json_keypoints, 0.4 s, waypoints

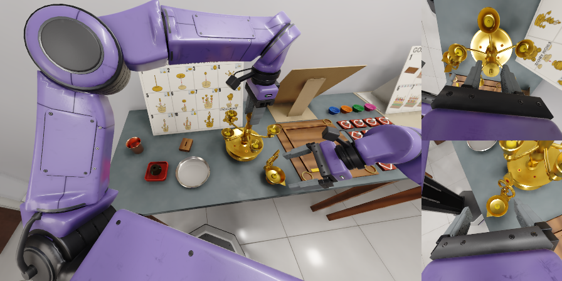R 381 -152 103, -10 64 -76, 99 16 0, 94. L 496 2 184, 0 0 -100, 89 46 0, 43. Base. Head 18 52. Camera 122 23 496, 59 19 -79, 31 -95 0
{"right": {"points": [393.6, -228.4, 194.8, 325.0, -160.9, 103.1, 437.6, -142.6, 103.3]}, "left": {"points": [496.0, 1.5, 304.0, 524.0, 15.9, 184.0, 468.1, -12.8, 184.0]}, "base": [0.0, 0.0, 0.000], "head": [0.312, 0.905]}

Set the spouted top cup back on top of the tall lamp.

{"right": {"points": [405.0, -221.6, 184.9, 336.5, -154.1, 93.3, 449.0, -135.9, 93.5]}, "left": {"points": [495.3, 1.0, 303.5, 506.3, 4.1, 183.5, 484.3, -1.9, 183.5]}, "base": [0.3, 0.0, 0.000], "head": [0.314, 0.902]}
